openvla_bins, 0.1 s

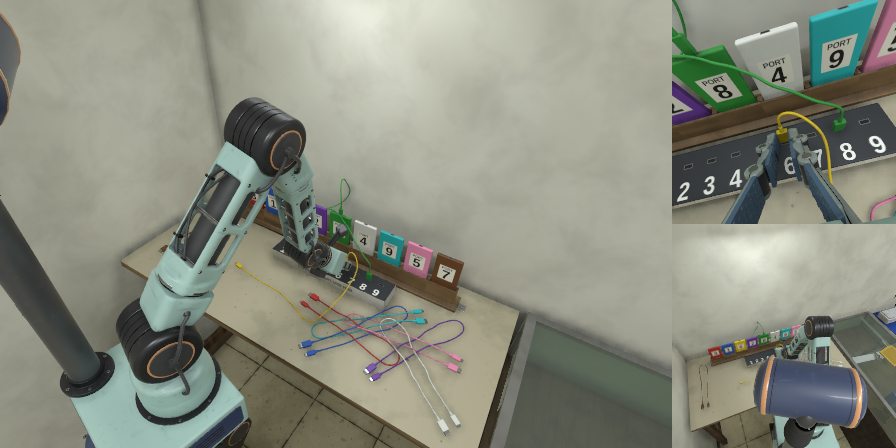R 20 114 1129, 33 21 92, 85 35 -39, 15. Base. Camera 865, 3 -78 -62

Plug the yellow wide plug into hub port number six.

128 125 126 128 128 128 0 128 128 128
